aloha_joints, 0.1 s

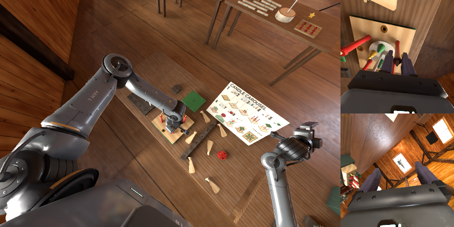R joints 19 42 -30 100 51 -60 54, 620 -486 397, 73 -61 -31, 68 56 48, 94. L joints 82 20 -122 102 -58 -15 -117, 380 103 149, 1 1 -100, -96 28 -1, 25. Torso joints 570. Base. Head 30 69. Camera 208 28 917, 31 18 -93, 50 -87 0
[1.425, 0.358, -2.122, 1.779, -1.009, -0.262, -2.037, 0.27, 0.323, 0.735, -0.521, 1.750, 0.888, -1.054, 0.939, 1.00, 0.570, 0.000, 0.000, 0.000, 0.524, 1.200]

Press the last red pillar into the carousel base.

[1.425, 0.358, -2.123, 1.780, -1.009, -0.263, -2.036, 0.32, 0.323, 0.735, -0.521, 1.750, 0.888, -1.054, 0.939, 1.00, 0.570, 0.000, 0.000, 0.000, 0.524, 1.200]
